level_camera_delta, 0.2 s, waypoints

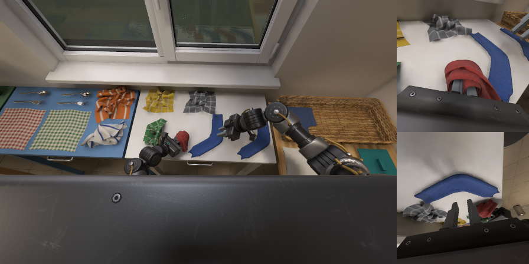R 110 714 344, -51 85 15, -29 0 -96, 21. L -83 779 343, 60 47 64, 72 1 -69, 4. Base. Head 0 64. Camera 1604, 0 90 44, 100 0 0

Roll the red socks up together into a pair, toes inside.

R500500500 L499500500501501499512 B500500501
